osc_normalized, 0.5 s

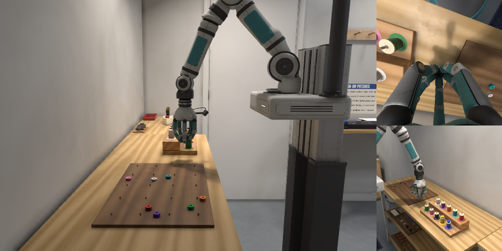R 458 -84 102, 0 1 -100, 61 79 0, 16, tips 0 -16 146, 15 -5 147, 9 13 147, -10 13 147, -14 -4 147. Base. Camera 455 1190 396, -1 -98 -18, -100 1 1

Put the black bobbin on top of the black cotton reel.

[-0.062, -0.721, 0.083, 0.000, 0.000, 0.000, 0.98, 0.000, 0.000, 0.000, 0.000, 0.000, 0.000, 0.007, -0.005, 0.000, 0.000, 0.000, 0.000, 0.000, -0.008, 0.003, 0.000, 0.000, 0.000]
